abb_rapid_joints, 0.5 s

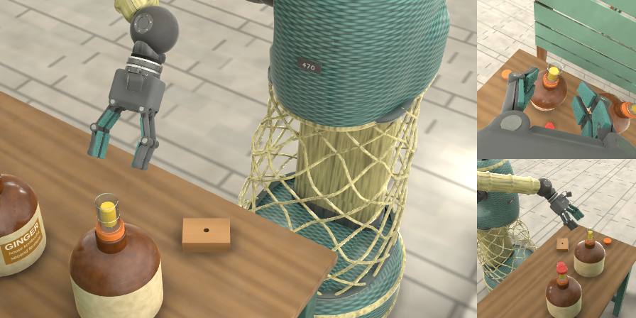R joints 140 37 48 120 72 47 81, 769 -99 1079, 71 13 -69, 17 -99 -1, 72. Torso joints 536. Camera 1518 571 1970, -64 -37 -67, -51 86 2
MoveAbsJ [140.4,36.8,48.2,119.9,71.9,47.5,80.9], vmax, fine, tool0;
g_MoveTo 72.4;
Set_torso [536.4];

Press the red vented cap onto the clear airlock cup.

MoveAbsJ [134.8,41.5,44.8,130.9,54.9,52.4,95.4], vmax, fine, tool0;
Set_torso [537.2];
